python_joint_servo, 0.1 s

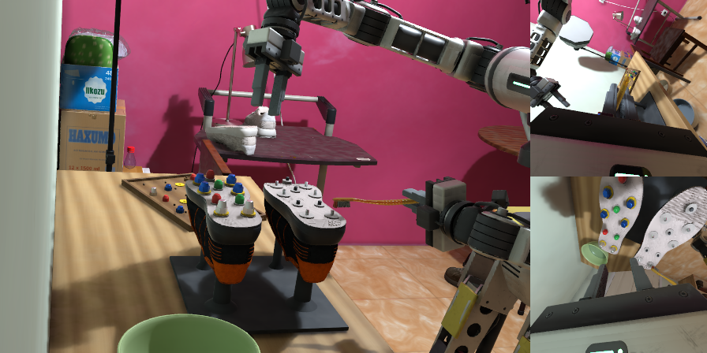R joints 104 16 -94 55 -66 72 -86, 604 -31 1136, 18 43 -88, -79 -47 -39, 40. L joints -1 43 -17 118 -61 51 -155, 351 81 1008, 16 -99 -7, -19 4 -98, 8. Torso joints 460. Base. Camera 920 1096 1350, -27 -92 -28, -96 24 12
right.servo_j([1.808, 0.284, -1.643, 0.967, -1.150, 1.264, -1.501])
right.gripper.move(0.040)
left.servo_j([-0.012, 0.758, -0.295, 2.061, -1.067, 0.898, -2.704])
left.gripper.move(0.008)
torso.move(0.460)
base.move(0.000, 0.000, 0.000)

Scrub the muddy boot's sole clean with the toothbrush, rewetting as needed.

left.servo_j([0.067, 0.723, -0.353, 2.056, -1.171, 0.782, -2.604])
left.gripper.move(0.000)
